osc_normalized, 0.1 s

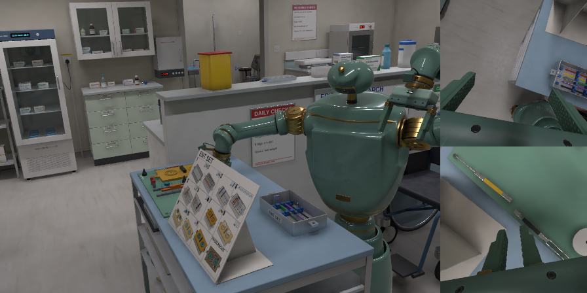R 510 -388 96, 11 -25 -96, -91 -42 0, 20. L 477 262 389, 41 -17 -89, -38 -93 1, 110. Base. Camera 1574 504 679, -75 -60 -29, -61 79 -5

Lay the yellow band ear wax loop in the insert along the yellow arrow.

[0.060, -0.071, 0.000, -0.014, 0.001, 0.193, 0.64, 0.000, 0.000, 0.000, 0.000, 0.000, 0.000, -1.00, 0.000, 0.000, 0.000]
